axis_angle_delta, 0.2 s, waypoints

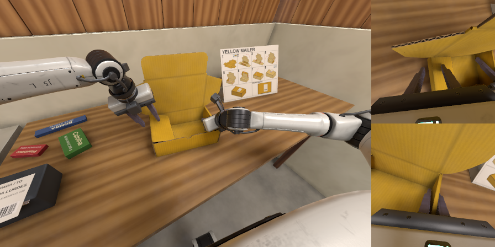R 553 -276 27, 76 -5 -64, 7 -98 16, 14. L 557 -14 93, 29 -25 -93, -6 -97 24, 54. Base. Head -19 43. Camera 147 -27 430, 69 -24 -68, -33 -94 0

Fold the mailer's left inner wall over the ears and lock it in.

right position: 0.3 -0.3 -0.6; rotation: -0.53 -0.84 -0.09 2.3; gripper: 1.2
left position: 0.4 -1.2 -1.9; rotation: 0.59 -0.79 0.15 7.6; gripper: 3.1
base: 0.0 0.0 0.0
